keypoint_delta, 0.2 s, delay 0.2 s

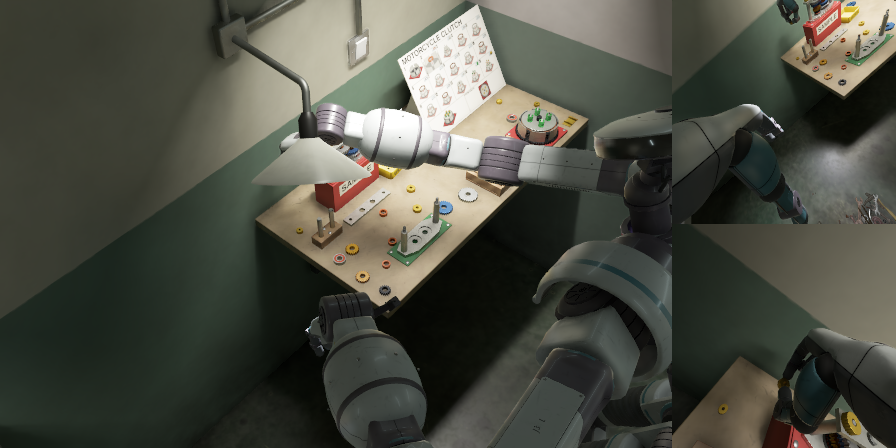R -178 1265 1376, 1 100 2, -74 0 67, 5, tips 24 39 133, 27 73 135, 9 55 79. L -58 1194 724, 15 97 -20, 58 -25 -78, 119, tips 22 14 152, 30 -130 154, 6 -130 154. Base. Camera 1428, -5 73 68, 100 6 0

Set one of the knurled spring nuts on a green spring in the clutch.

R564418526498500503502500493t501504499i500495498m500500500 L500500500 B500500500
